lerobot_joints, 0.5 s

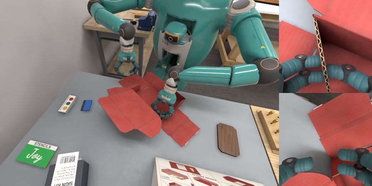R joints 77 55 -67 118 76 -87 -61, 414 -137 108, 12 1 -99, -75 66 -8, 33, tips 0 -26 129, 12 25 130, -12 24 130. L joints 76 48 -87 110 -137 72 4, 484 130 12, 46 4 -88, 7 -100 -1, 0, tips 0 9 128, 12 -11 132, -12 -6 130. Torso joints 479. Base. Camera 830 215 607, -54 -34 -78, -56 83 2
{"right_j1.pos": 76.8, "right_j2.pos": 55.5, "right_j3.pos": -67.2, "right_j4.pos": 117.5, "right_j5.pos": 75.8, "right_j6.pos": -86.7, "right_j7.pos": -61.2, "right_grip.pos": 26, "right_thumb_x.pos": 0.0, "right_thumb_y.pos": -25.5, "right_thumb_z.pos": 129.1, "right_index_x.pos": 11.5, "right_index_y.pos": 24.7, "right_index_z.pos": 130.1, "right_middle_x.pos": -11.5, "right_middle_y.pos": 24.2, "right_middle_z.pos": 130.1, "left_j1.pos": 76.4, "left_j2.pos": 48.2, "left_j3.pos": -87.0, "left_j4.pos": 110.4, "left_j5.pos": -137.4, "left_j6.pos": 72.4, "left_j7.pos": 4.5, "left_grip.pos": 0, "left_thumb_x.pos": 0.0, "left_thumb_y.pos": 8.8, "left_thumb_z.pos": 127.6, "left_index_x.pos": 11.5, "left_index_y.pos": -11.0, "left_index_z.pos": 132.4, "left_middle_x.pos": -11.5, "left_middle_y.pos": -6.1, "left_middle_z.pos": 130.0, "t1.pos": 479.5, "forward.pos": 0.0, "left.pos": 0.0, "turn_left.pos": 0.0}

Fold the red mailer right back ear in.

{"right_j1.pos": 75.6, "right_j2.pos": 48.8, "right_j3.pos": -65.1, "right_j4.pos": 117.8, "right_j5.pos": 68.3, "right_j6.pos": -89.8, "right_j7.pos": -21.7, "right_grip.pos": 27, "right_thumb_x.pos": 0.0, "right_thumb_y.pos": -26.7, "right_thumb_z.pos": 129.9, "right_index_x.pos": 11.5, "right_index_y.pos": 25.6, "right_index_z.pos": 130.9, "right_middle_x.pos": -11.5, "right_middle_y.pos": 25.1, "right_middle_z.pos": 131.1, "left_j1.pos": 75.9, "left_j2.pos": 47.6, "left_j3.pos": -87.5, "left_j4.pos": 109.6, "left_j5.pos": -137.8, "left_j6.pos": 71.5, "left_j7.pos": 4.0, "left_grip.pos": 0, "left_thumb_x.pos": 0.0, "left_thumb_y.pos": -2.9, "left_thumb_z.pos": 120.8, "left_index_x.pos": 11.5, "left_index_y.pos": 6.1, "left_index_z.pos": 123.6, "left_middle_x.pos": -11.5, "left_middle_y.pos": 6.4, "left_middle_z.pos": 123.5, "t1.pos": 478.3, "forward.pos": -0.1, "left.pos": 0.0, "turn_left.pos": 0.0}
